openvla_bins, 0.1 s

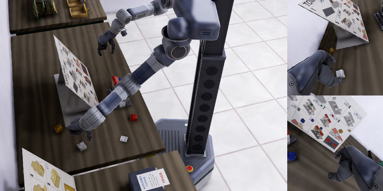R -213 -243 1907, -1 73 69, -95 20 -23, 35, tips 15 12 125, 15 81 125, 6 44 74, -9 40 66, -21 39 59. L -271 177 1504, -1 72 69, 75 46 -47, 34, tips 15 -13 124, 15 -80 125, 6 -43 74, -10 -40 66, -21 -39 60. Base. Camera 1243, 1 -72 -69

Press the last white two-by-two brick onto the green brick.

128 128 128 128 128 128 92 128 128 128 128 128 128 128 128 128 128 128 128 128 128 128 125 135 128 128 136 136 91 128 128 128 128 128 128 128 128 128 128 128 128 128 128 128 128 128 128
